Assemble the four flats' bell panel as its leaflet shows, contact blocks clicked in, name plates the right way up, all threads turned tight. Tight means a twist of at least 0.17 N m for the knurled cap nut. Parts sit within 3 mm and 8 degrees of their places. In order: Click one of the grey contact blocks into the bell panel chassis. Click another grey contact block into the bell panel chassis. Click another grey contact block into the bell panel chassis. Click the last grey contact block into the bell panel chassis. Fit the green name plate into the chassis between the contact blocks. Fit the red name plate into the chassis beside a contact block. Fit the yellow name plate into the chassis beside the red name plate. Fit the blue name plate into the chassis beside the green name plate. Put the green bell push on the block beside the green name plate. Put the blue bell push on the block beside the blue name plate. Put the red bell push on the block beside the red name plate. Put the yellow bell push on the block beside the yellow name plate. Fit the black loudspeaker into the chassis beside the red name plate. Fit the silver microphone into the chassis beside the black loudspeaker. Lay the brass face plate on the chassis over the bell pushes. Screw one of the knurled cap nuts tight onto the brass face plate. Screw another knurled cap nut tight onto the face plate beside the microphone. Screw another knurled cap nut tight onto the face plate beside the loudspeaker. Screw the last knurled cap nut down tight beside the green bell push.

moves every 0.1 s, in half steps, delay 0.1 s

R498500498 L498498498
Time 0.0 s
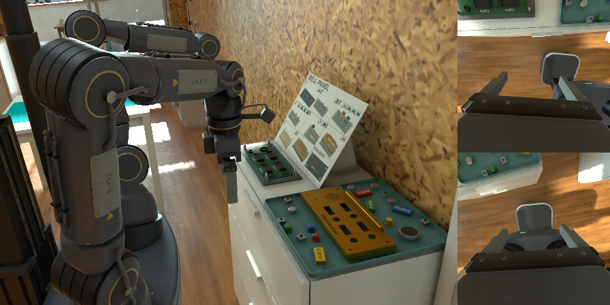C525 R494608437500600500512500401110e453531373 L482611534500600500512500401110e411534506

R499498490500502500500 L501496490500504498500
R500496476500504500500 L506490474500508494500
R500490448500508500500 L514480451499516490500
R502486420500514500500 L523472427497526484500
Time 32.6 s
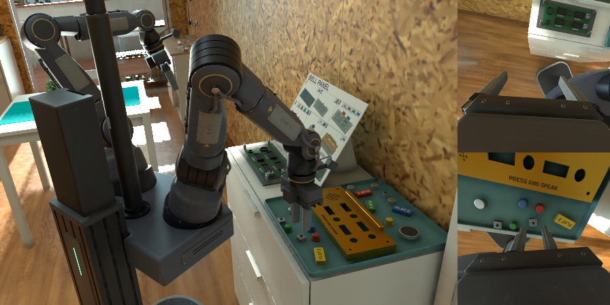C525 R538657466500600500548500412032e493543433 L446595597529595510532500405110e366537545

hold
hold
hold
R498500502
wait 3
R500512502500502500500
R500526502500504500500
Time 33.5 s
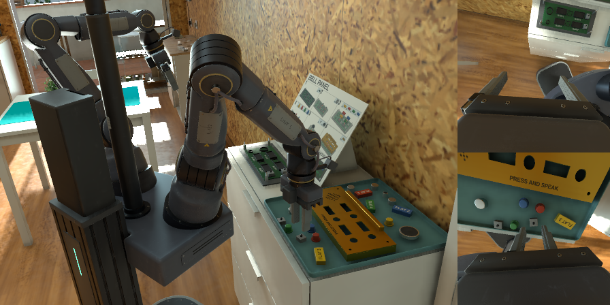C525 R537657467500600500548500412032e493543434 L446595597529595510532500405110e366537545

R500538504500504500500
R500544502500504500500
R500536500
R500524500
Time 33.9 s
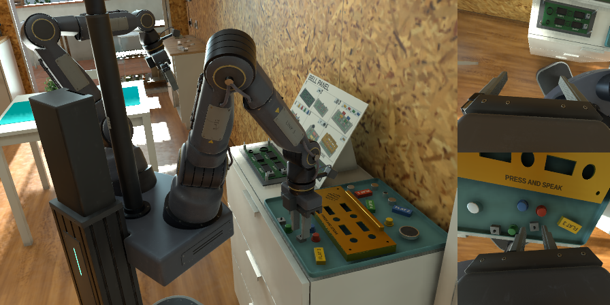C525 R538664467500600500545500411032e501543438 L446595598529595510532500405110e366537545

R498512500
hold
hold
R500498500500500500468
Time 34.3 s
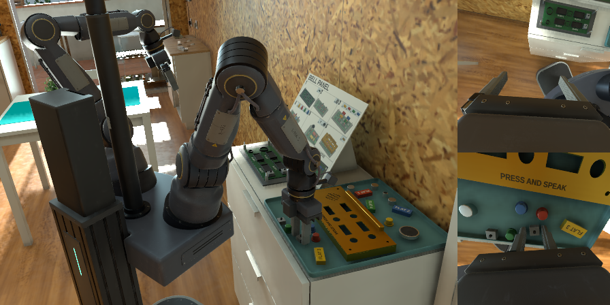C525 R538667467500600500545500411032e504545436 L446595597529595510532500405110e366537545

hold
hold
hold
hold
hold
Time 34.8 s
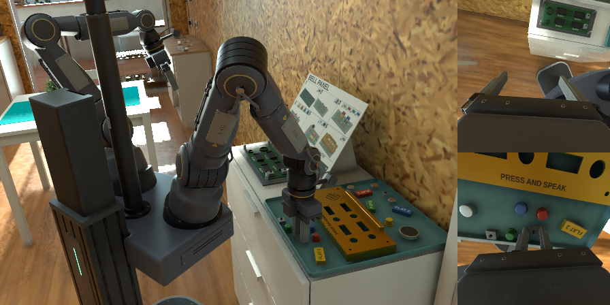C525 R538667467500600500545500411019e504545436 L446595597529595510532500405110e366537545

hold
hold
R498482500500498500500
R497466508500492500500
R494452534500482500500
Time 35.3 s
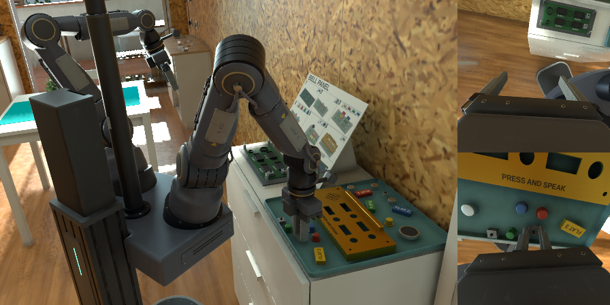C525 R538665467500600500546500411019e503544437 L446595597529595510532500405110e366537545

R489450563500474500500e474480522
R486456587500466500500e492488524
R483468601502464500500e511484547
R483480599502466502500e507466601
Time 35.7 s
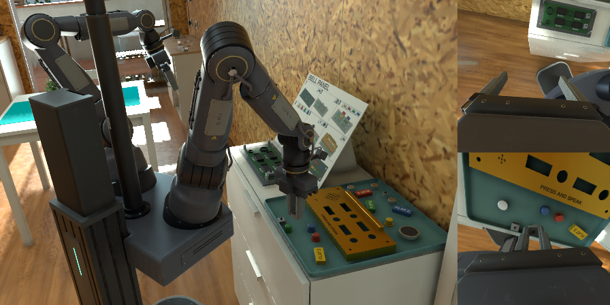C525 R535656481500600499562499422019e498539444 L446595597529595510532500405110e366537545

R485488591502470500500e488458641
R490492582502474498500
R490494589502472498500
R487498603502466500500
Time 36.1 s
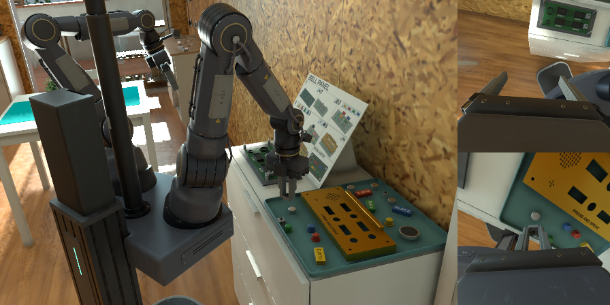C525 R533654499500600500577500436019e497532467 L446595598529595510532500405110e366537545

R484500615500462500500
R482498615502464500500
R480498617502462500500
R482498615502462500500
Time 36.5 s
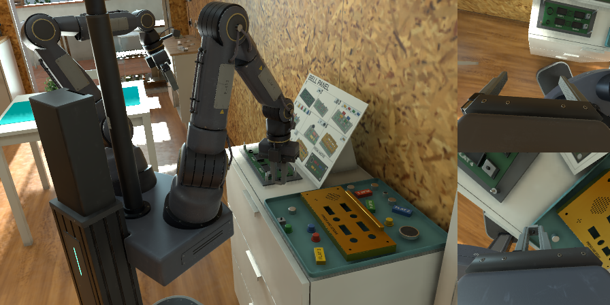C525 R529654522500600499591500458019e496532487 L446595598529595510532500405110e366537545

R484498615502462500500
R484498615502462500500
R484500615502462500500
R484502615502462500500e495528574
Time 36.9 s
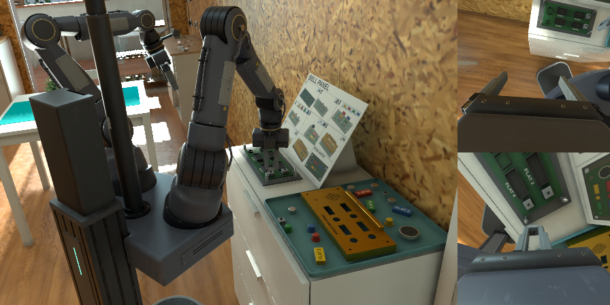C525 R525654546500600499599500484019e496535503 L446595598529595510532500405110e366537545

R482508613502464500500
R482512609502464500500
R485520593502468500500
R488526577502472500500
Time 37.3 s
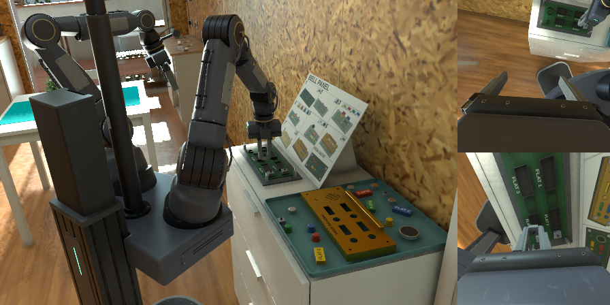C525 R522656569500600499599501510019e495542518 L446595598529595510532500405110e366537545

R492528550502480500500
R496524522502488498500
R500514504502494498500
hold
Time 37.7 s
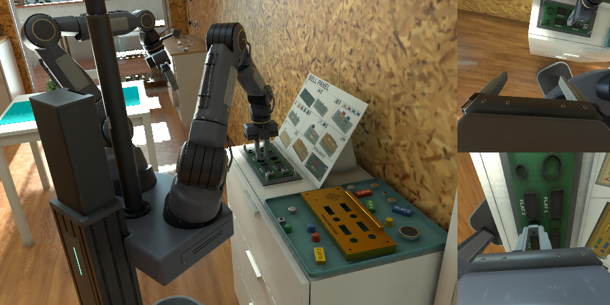C525 R520662578500600500597500523019e497548527 L446595598529595510532500405110e366537545

R502500498500500500500
hold
hold
hold
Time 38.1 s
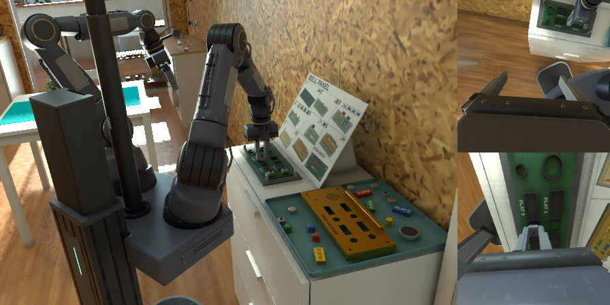C525 R521662578500600500597500523019e497549527 L446595598529595510532500405110e366537545

hold
hold
hold
hold
R500498496
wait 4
R498498498
hold
hold
hold
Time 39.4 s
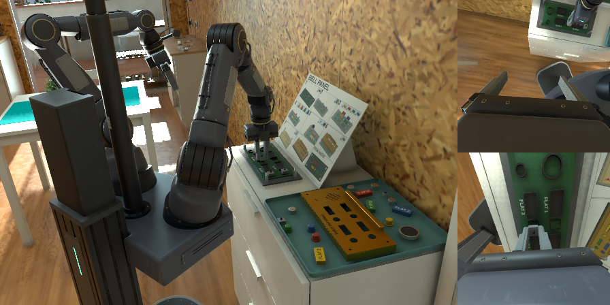C525 R521662578500600500597500523019e497548527 L446595598529595510532500405110e366537545

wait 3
R500508498
R500516496
R500516496
R500512498
R500510498
